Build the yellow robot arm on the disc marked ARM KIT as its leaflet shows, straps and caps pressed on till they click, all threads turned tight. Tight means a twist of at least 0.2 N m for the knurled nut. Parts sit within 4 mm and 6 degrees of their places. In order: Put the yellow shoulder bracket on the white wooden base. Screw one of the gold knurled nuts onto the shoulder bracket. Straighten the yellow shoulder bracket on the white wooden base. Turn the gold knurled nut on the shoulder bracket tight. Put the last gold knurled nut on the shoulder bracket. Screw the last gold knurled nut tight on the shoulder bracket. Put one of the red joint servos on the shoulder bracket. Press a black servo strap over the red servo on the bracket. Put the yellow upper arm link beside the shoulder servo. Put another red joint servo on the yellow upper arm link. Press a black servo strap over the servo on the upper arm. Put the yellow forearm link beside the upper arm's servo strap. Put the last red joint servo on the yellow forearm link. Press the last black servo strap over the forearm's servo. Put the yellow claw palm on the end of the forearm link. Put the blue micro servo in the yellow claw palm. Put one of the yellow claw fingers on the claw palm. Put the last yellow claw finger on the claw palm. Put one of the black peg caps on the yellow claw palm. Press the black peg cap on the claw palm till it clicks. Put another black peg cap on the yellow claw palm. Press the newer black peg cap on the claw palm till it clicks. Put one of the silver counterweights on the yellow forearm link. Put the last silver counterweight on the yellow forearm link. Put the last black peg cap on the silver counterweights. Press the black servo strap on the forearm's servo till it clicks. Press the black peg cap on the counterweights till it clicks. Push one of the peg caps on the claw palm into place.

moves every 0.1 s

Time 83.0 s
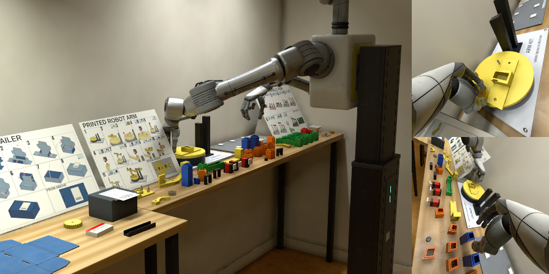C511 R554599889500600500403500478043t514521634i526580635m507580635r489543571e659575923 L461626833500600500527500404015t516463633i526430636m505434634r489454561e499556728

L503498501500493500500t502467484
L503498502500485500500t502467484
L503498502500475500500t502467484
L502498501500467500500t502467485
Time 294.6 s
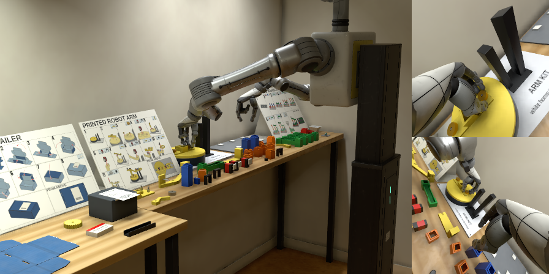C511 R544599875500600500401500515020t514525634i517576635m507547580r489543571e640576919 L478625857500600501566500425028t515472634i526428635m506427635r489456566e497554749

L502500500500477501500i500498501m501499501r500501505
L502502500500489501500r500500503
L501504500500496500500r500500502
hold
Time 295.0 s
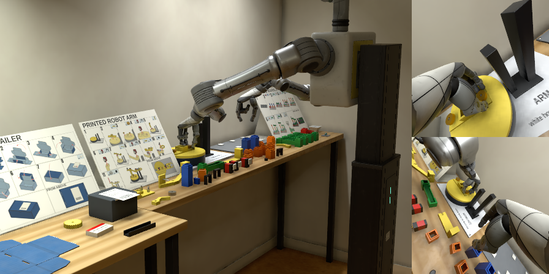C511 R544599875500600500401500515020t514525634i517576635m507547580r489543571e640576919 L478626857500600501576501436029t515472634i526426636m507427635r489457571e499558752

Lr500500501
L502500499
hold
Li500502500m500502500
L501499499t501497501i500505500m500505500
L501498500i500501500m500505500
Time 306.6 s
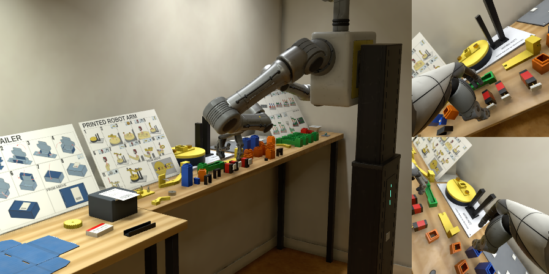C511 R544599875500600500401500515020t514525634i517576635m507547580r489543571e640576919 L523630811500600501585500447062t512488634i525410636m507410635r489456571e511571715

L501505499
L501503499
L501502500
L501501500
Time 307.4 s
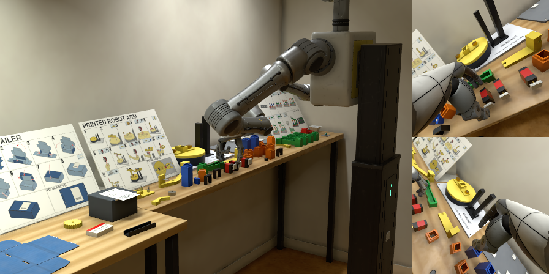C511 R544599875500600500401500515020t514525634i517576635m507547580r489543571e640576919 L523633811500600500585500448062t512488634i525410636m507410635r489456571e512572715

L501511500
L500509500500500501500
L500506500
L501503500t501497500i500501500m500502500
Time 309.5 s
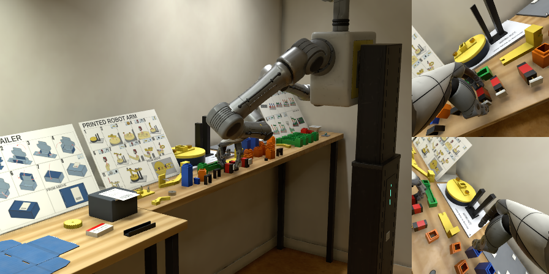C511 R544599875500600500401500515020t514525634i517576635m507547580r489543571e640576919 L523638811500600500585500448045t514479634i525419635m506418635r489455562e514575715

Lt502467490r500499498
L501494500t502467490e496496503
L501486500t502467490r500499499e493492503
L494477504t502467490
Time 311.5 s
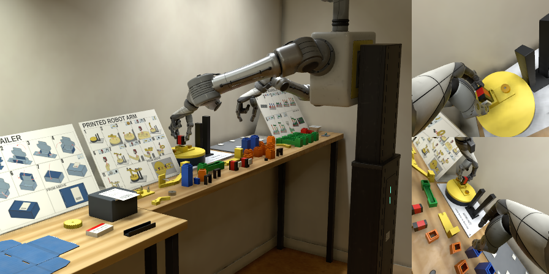C511 R544599875500600500401500515020t514525634i517576635m507547580r489543571e640576919 L471614844501600500581499441044t514479634i525419635m506418635r489453560e496551740

L501502500t501467490
Lt501467490
L501499499t501467490
Lt501467490
Lt501467490
Lt501467490
L501500500t501467490
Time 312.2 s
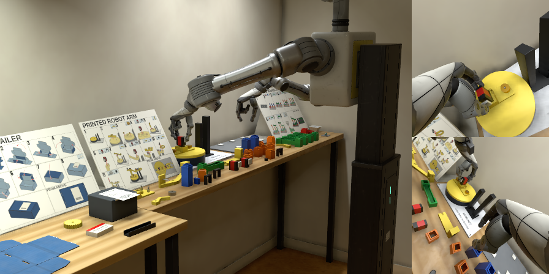C511 R544599875500600500401500515020t514525634i517576635m507547580r489543571e640576919 L471615844500600500581500441044t514479634i525419635m506418635r489453560e497551740

L501500501501500499500t501467490
L502501501501500498500t501467490
L501502500t501467490
L501503499t501467490
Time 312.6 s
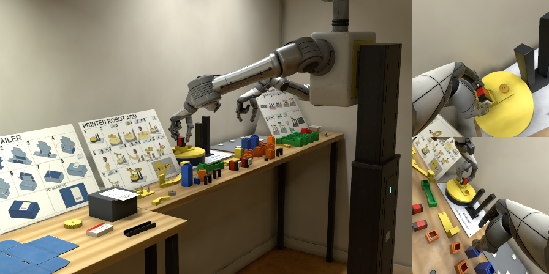C511 R544599875500600500401500515020t514525634i517576635m507547580r489543571e640576919 L471615844502600501581499441044t514479634i525419635m506418635r489453560e497552740

L501504499t501467490
L501504499t501467490m500517495
L501504499t501467490
L502504499t501467490
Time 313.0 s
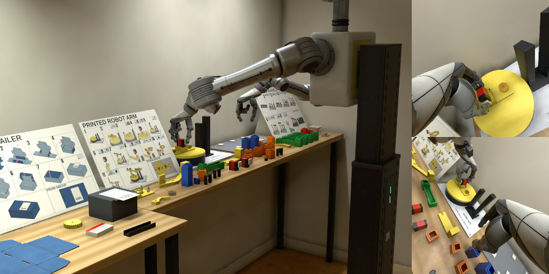C511 R544600875500600500401500515020t514525634i517576635m507547580r489543571e640576919 L471618844502600501581499441044t514479634i526419635m507418635r489453560e497553740

L502504500t501467490
L502504500t500467490
L502503499t500467490
L501503499t500467490
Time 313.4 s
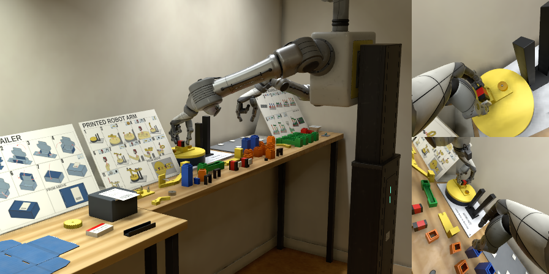C511 R544599875500600500401500515020t514525634i517576635m507547580r489543571e640576919 L471620844502600501581499441044t514479634i526419635m507418635r489453560e498555740

L501504499t500467490
L502503500t500467490
Lt500467490
L501501499t500467490
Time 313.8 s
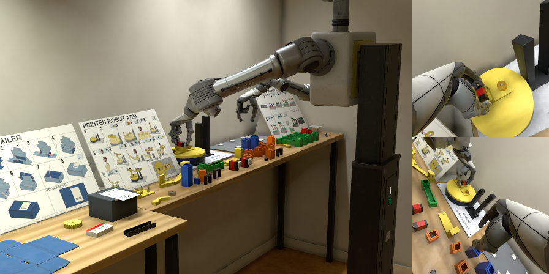C511 R544599875500600500401500515020t514525634i517576635m507547580r489543571e640576919 L471621844502600501581499441044t514479634i526419635m507418635r489453560e498555740

Lt500467490
Lt500467490
L501499500500500500500t500467490
Lt500467490
Lt500467490
Lt500467490
Lt500467490
Lt500467490
Lt500467490
Lt500467490
Lt500476495i499512498m500512497
L501500499t500493499i500504499m500504499
L501501499t500501500i500499500m500499500
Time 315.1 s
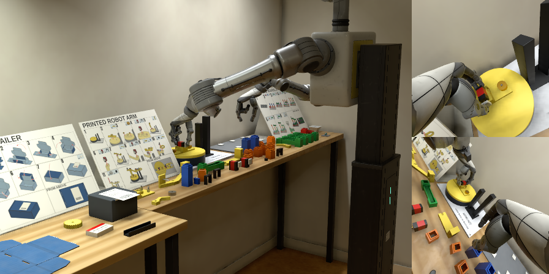C511 R544599875500600500401500515020t514525634i517576635m507547580r489543571e640576919 L471621844502600501581499441046t514480634i526419635m507418635r489453560e498555740

hold
Li500499500m500499500
Lt500500499i500499500
Lt500503500i500497500m500497500
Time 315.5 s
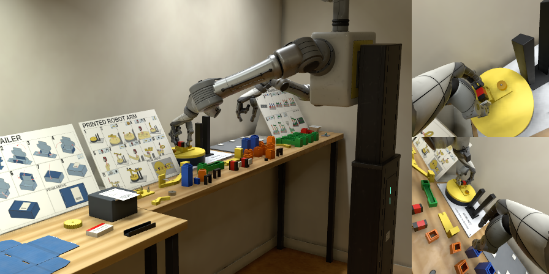C511 R544599875500600500401500515020t514525634i517576635m507547580r489543571e640576919 L471621844502600501581499441049t513482634i526416635m507416635r489453560e498556740

Lt499507500i500494500m500493500r500502504
Lt499505500i500495500r500501505
Lt500502500i500499500m499498500r500501506
Lm499502500r500501506
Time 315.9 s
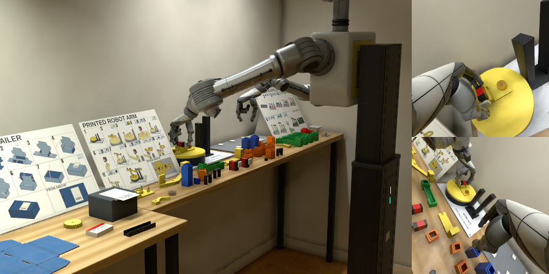C511 R544599875500600500401500515020t514525634i517576635m507547580r489543571e640576919 L471621844502600501581499441060t512487634i526411635m507410635r489455565e498556740

Lm500502500r500501505
L501497500r500501504
L501490500
L501484499
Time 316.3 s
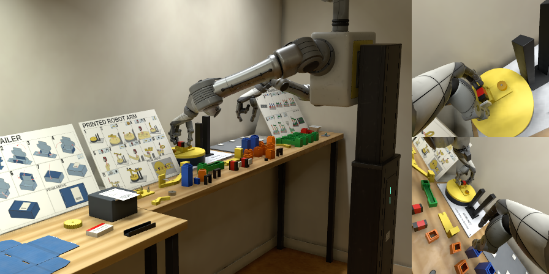C511 R544599875500600500401500515020t514525634i517576635m507547580r489543571e640576919 L471620844502600501581499441059t512487634i526412635m507412635r489456571e498555740

L501483499
L502485500
L501488500499500500500
L501492500
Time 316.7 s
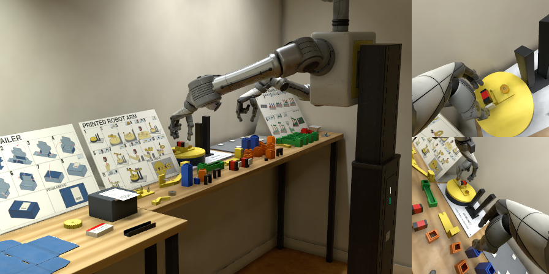C511 R544599875500600500401500515020t514525634i517576635m507547580r489543571e640576919 L471614844502600501581499441059t512487634i526412635m507412635r489456571e497552740

L501495500
hold
hold
hold
Li499498500m500502500
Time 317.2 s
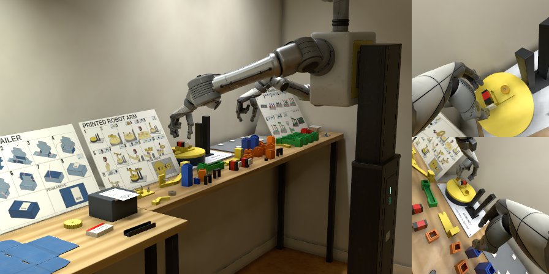C511 R544599875500600500401500515020t514525634i517576635m507547580r489543571e640576919 L471613844502600500581499441059t512487634i526412635m507412635r489456571e497551740

Lt499506501i497492501m499514495
Lt497514501i494484501m498534475
Lt497519500i494483500m499536455
Lt498516498i494486497m502522460
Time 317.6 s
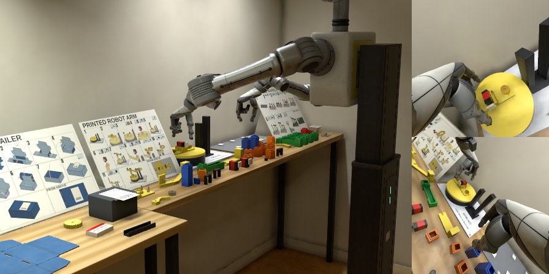C511 R544599875500600500401500515020t514525634i517576635m507547580r489543571e640576919 L471613844502600500581499441066t510504634i519393636m506451598r489456571e497551740

Lm501507477
Lm501502492
Lm500500494
Lt500499500i500497499
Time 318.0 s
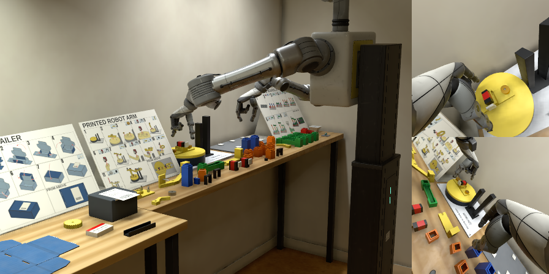C511 R544599875500600500401500515020t514525634i517576635m507547580r489543571e640576919 L471613844502600500581499441070t509510633i517393636m507453582r489456571e497551740

L502496496500502500500t501493501i500501500
L504492491500505500500t502490501i500504500
L508492480500511500500t502489501i500506499
L513496467500519500500t502490500i500503498
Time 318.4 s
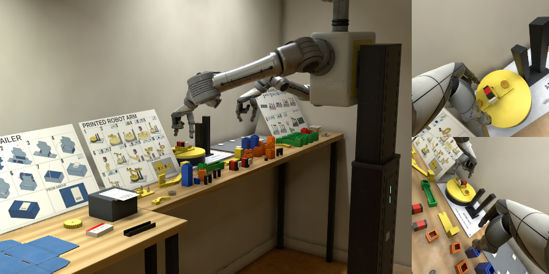C511 R544600875500600500401500515020t514525634i517576635m507547580r489543571e640576919 L473610838501600500573499432055t511498634i517401637m506453581r489456571e496549734

L518502455501526500500t502490500i500503498e504478449
L521507446501531500500t502489500i500504499
L523511441500534499500t502489500i500508500
L523514440500535499500t501491500i499510500
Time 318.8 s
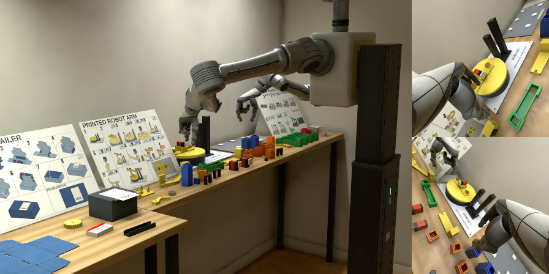C511 R544599875500600500401500515020t514525634i517576635m507547580r489543571e640576919 L482614815500600499534499406038t513484634i517408635m506453581r489456571e500538711

L523516442500534499500t500498500i499510500
L523516444500532499500t500499500i500505500
Re499500499 L521514449500530499500i500505500e500451496
L517512455500526499500i500503500e498457504
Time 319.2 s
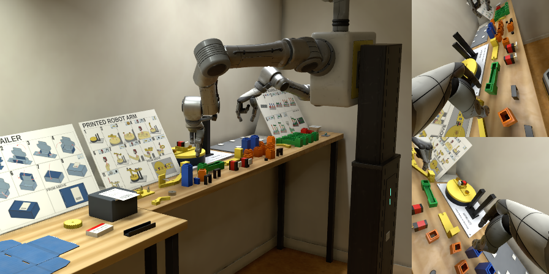C511 R544599875500600500401500515020t514525634i517576635m507547580r489543571e640576919 L490621792499600500488500401031t513482634i516416635m506453581r489456571e503520699

L514510459499523499500t499502500i500501500e502481497
L516511462499522499500t500494499i501507499m500500499r500500499e507503488
L518512463499522499500t500499500i500501500m500499500r501500500
L516512467499520499500t500498500i500502500
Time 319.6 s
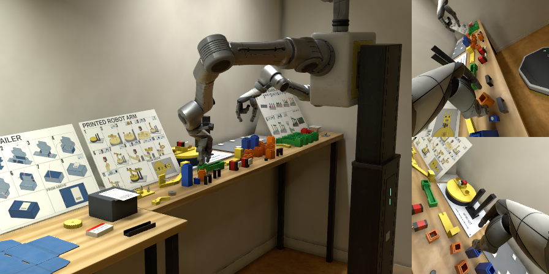C511 R544599875500600500401500515020t514525634i517576635m507547580r489543571e640577918 L496626776499600500457500410028t514480634i516420635m506453580r489456571e506517694

L512510475500516499500t500501500i500497500r500500501
L508509484500511499500i500498500
L505509491499506499500t500501500
L503508496
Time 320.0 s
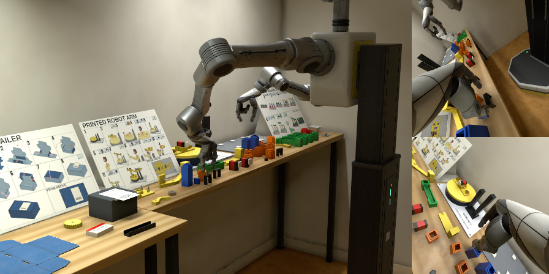C511 R544599875500600500401500515020t514525634i517576635m507547580r489543571e640576919 L499631769500600501445501416029t513481634i517418635m506452580r489456572e508519692

L501506499
L501503500
L502502500
Lm500501500
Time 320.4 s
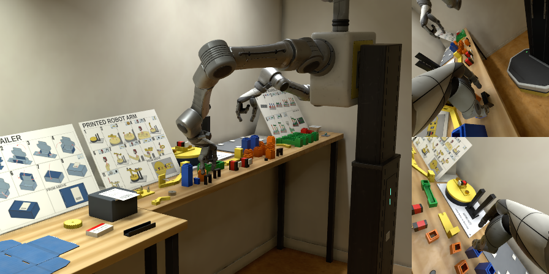C511 R544599875500600500401500515020t514525634i517576635m507547580r489543571e640576919 L499633769500600500445500416030t513481634i517418635m506452580r489456572e507521693

hold
hold
L500505502
L500510503
L500511503
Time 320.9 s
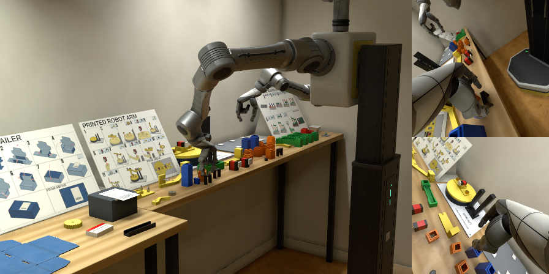C511 R544599875500600500401500515020t514525634i517576635m507547580r489543571e640576919 L499635770500600500445500416029t513481634i517418635m507453580r489456572e506523694

L501509501
L502507500
L501504500t500499500i500501500
L501501500t501496500i500504500
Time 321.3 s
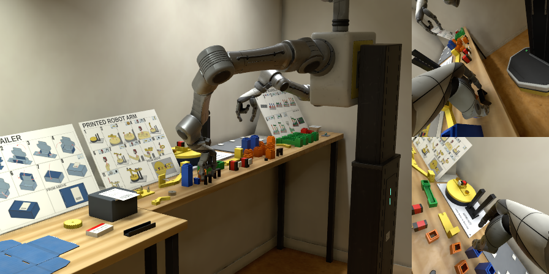C511 R544599875500600500401500515020t514525634i517576635m507547580r489543571e640576919 L499639770500600500445500416029t513481634i517418635m507453580r489456572e506526695

L501500500
Lt501496500i500504500
Lt501497500i500504500
Lt500497500i499504500
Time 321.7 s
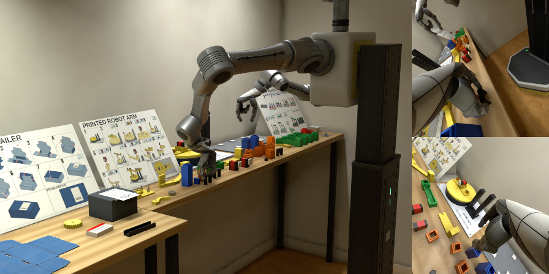C511 R544599875500600500401500515020t514525634i517576635m507547580r489543571e640576919 L499639770500600500445500416022t514476634i517422635m507453580r489456572e506526695

Lt500497500i499504500
Lt501497500i500504500
Lt500497500i500505500
Li501504499
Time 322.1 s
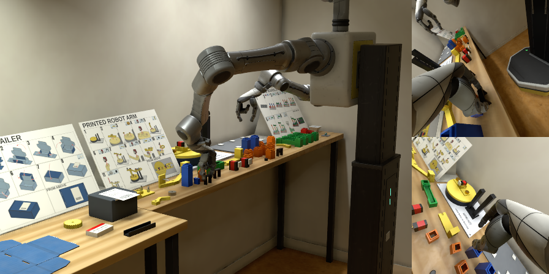C511 R544599875500600500401500515020t514525634i517576635m507547580r489543571e640576919 L499639770500600500445500416018t515474634i516426636m507454580r489456572e506526695

Lt501489498i502512497m500500497r500500497
L501498500t502481495i503518494
L501490500t502479494i502519494m500500496r500500497
L501480501t502478494i502520494m500500497r500500497e500486499
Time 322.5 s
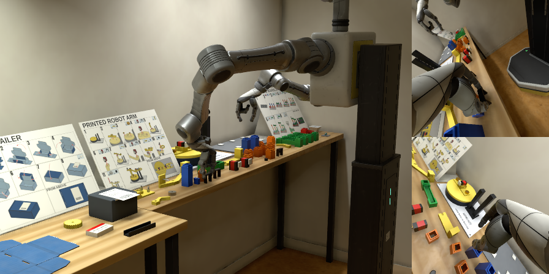C511 R544599875500600500401500515020t514525634i517576635m507547580r489543571e640576919 L498636770500600500445500416016t515473634i517428635m507453576r489456568e506525694

L500468504t502479494m500500497r500500497
L499460510t502479494m500500497r500500497
L491462526t502479494m500500497r500499497
L483468544500501500500t502479494m500500497r500499497
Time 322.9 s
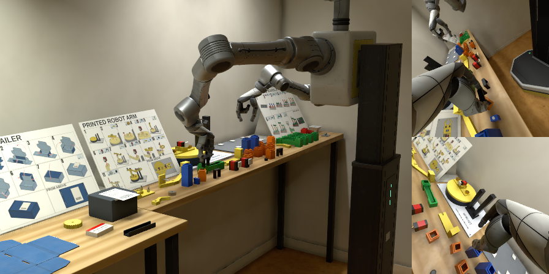C511 R544599875500600500401500515020t514525634i517576635m507547580r489543571e640576918 L496621778500600500445500416016t515473634i516427635m507453572r489455564e506517694

L478475556t502479494m500500497r500499497e478504538
L477481559499501500500t502479494m500500497r500499497e476507545
L477482560500501500500t502479494m500499498e480509547
L478482559500501501500t502479494m500499498r500499499e481508548
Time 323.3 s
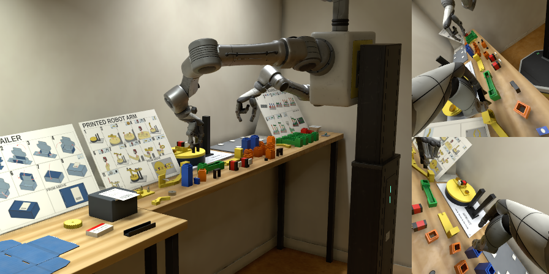C511 R544599875500600500401500515020t514525634i517576635m507547580r489543571e640576918 L485613804501600500444500417016t515472634i516427635m507453569r489454561e497519711

L478482559500501501500t502479494m500498499e484509551
L478483559500501501500t502479494m500499499e486508555
Re499499501 L478484558501501501500t502479494e490507556
L479487554501501501500t502479494e493510556
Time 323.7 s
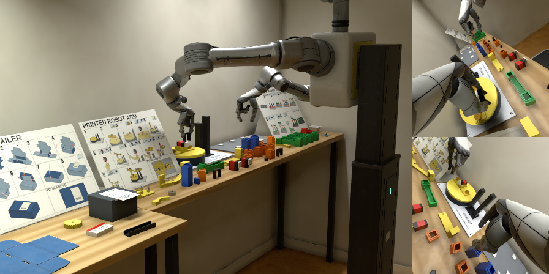C511 R544599875500600500401500515020t514525634i517576635m507547580r489543571e640577919 L475606829501600500442500418017t515472634i516427635m507452568r489454560e492522734

L482490548501501501500t502479494e497511551
L486498539500501501500t502479494e500513547
L489503529t502479494e502511539
L492506520t502479494
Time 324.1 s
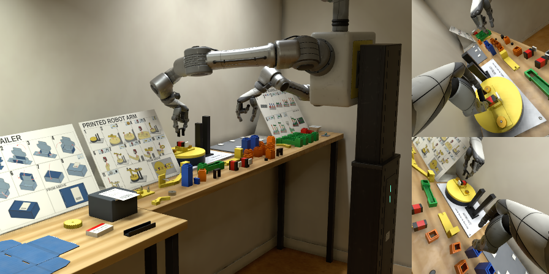C511 R544599875500600500401500515020t514525634i517576635m507547580r489543571e640576919 L469606845501600499441500419017t515472634i516427635m507452568r489454560e491526753

L497509509t502479494
L500510502t502479494
L500507499t502479494
L500504499t502479494
